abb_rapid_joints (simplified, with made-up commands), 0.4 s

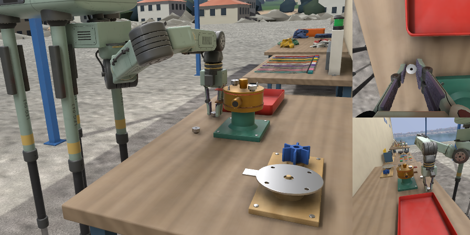R joints 47 107 -80 135 -71 85 2, 528 133 26, 0 0 -100, 100 -5 0, 23. Torso joints 580. Base. Camera 901 -967 350, -41 86 -29, 91 42 -5
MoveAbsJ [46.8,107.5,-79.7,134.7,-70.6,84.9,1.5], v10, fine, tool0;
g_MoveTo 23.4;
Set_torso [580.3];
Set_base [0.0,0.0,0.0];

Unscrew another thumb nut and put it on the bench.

MoveAbsJ [46.7,107.4,-80.1,134.9,-70.9,84.6,1.8], v10, fine, tool0;
g_MoveTo 33.6;
Set_base [0.2,0.0,0.0];
